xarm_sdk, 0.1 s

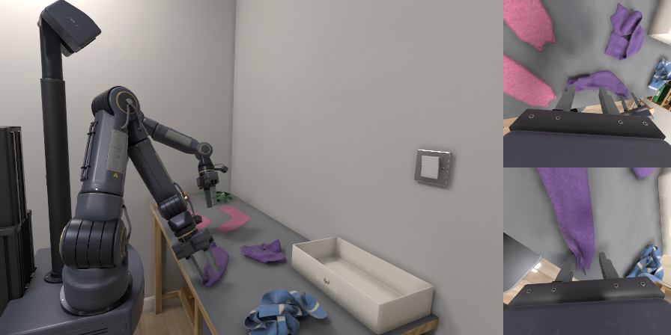R 350 -126 793, 41 -29 -87, 71 -49 50, 44. L 464 184 911, 4 -42 -91, 8 -90 42, 46. Base. Camera 94 -906 1231, 44 89 -14, 90 -44 4
right.set_servo_cartesian([350.4, -126.3, 793.2, 150.1, 0.3, 55.3])
right.set_gripper_position(341)
left.set_servo_cartesian([464.3, 183.7, 911.2, 154.9, -0.3, 5.0])
left.set_gripper_position(354)
base.move(0.0, 0.0, 0.0)

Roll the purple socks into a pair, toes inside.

right.set_servo_cartesian([347.6, -127.0, 799.9, 151.2, 0.0, 54.3])
left.set_servo_cartesian([464.3, 183.9, 911.2, 154.9, -0.3, 5.0])
